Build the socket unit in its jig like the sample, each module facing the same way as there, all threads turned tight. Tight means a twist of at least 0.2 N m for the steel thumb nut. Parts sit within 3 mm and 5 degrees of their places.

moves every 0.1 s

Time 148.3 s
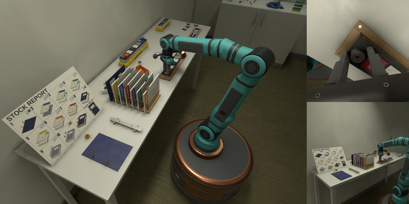C545 R524712534501600500448501585035

R501499499500429501500
R501499499500429501500
R501499499500429501500
R501499500500429501500
R501499500500429501500
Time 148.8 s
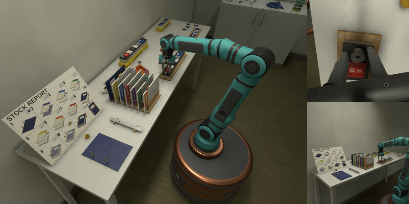C545 R524712534500600500400500500035

R501499500500429500500
R501499499500429500500
R501499499500429500500
R501499499500429501500
R501499500500429501500
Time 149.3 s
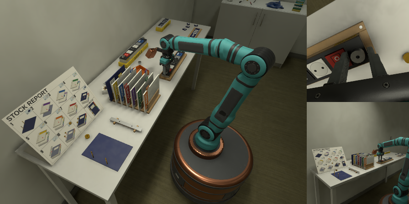C545 R524712534501600500439501421035

R501499500499429501500
R500499500499429500500
R500499499499429500500
R500499499500429500500
R501499499500429500500
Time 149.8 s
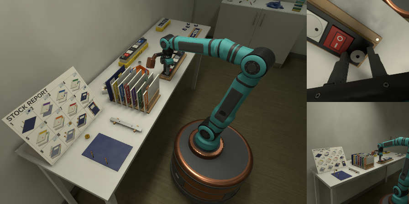C545 R524712534500600500536500407035

R501499500500431500500
R501499500499449500500
R501499500499471500500
hold
hold
